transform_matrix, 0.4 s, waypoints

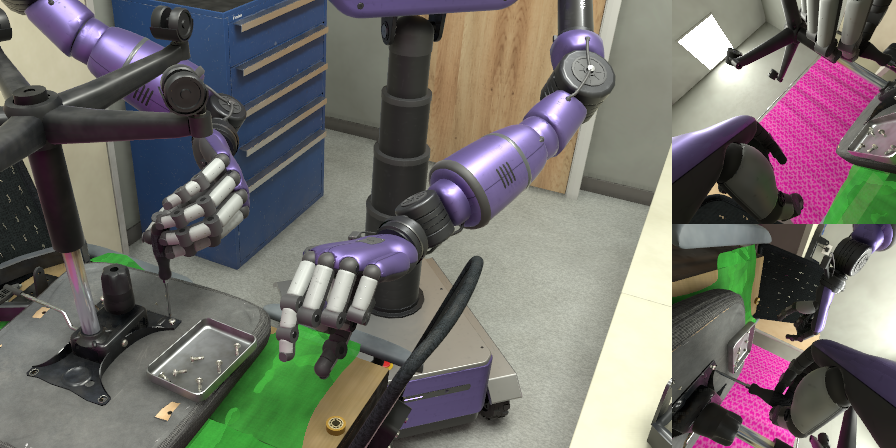R 534 -655 917, 56 -80 -22, 83 56 5, 26, tips 26 55 218, 37 106 219, 7 108 219, -21 102 213, -48 106 191. L 811 -475 846, 55 -51 -66, -27 64 -72, 45, tips 27 -33 218, 27 -132 220, 11 -76 130, -17 -70 116, -37 -68 104. Camera 1647 -705 1605, -81 26 -52, 29 96 2
right matrix: -0.084 0.825 0.558 0.534 0.211 0.562 -0.800 -0.655 -0.974 0.050 -0.221 0.917; gripper: 0.026; thumb: 0.026 0.055 0.218; index: 0.037 0.106 0.219; middle: 0.007 0.108 0.219; ring: -0.021 0.102 0.213; little: -0.048 0.106 0.191
left matrix: -0.789 -0.268 0.553 0.811 -0.575 0.639 -0.510 -0.475 -0.217 -0.721 -0.659 0.846; gripper: 0.045; thumb: 0.027 -0.033 0.218; index: 0.027 -0.132 0.220; middle: 0.011 -0.076 0.130; ring: -0.017 -0.070 0.116; little: -0.037 -0.068 0.104

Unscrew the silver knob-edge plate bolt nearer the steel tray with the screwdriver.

right matrix: 0.003 0.960 0.279 0.537 0.223 0.271 -0.936 -0.651 -0.975 0.065 -0.214 0.917; gripper: 0.011; thumb: 0.029 0.082 0.209; index: 0.036 0.089 0.213; middle: 0.008 0.099 0.215; little: -0.049 0.106 0.191
left matrix: -0.785 -0.281 0.553 0.812 -0.584 0.634 -0.507 -0.475 -0.208 -0.720 -0.662 0.846; index: 0.026 -0.131 0.220; middle: 0.011 -0.076 0.129; ring: -0.018 -0.071 0.115
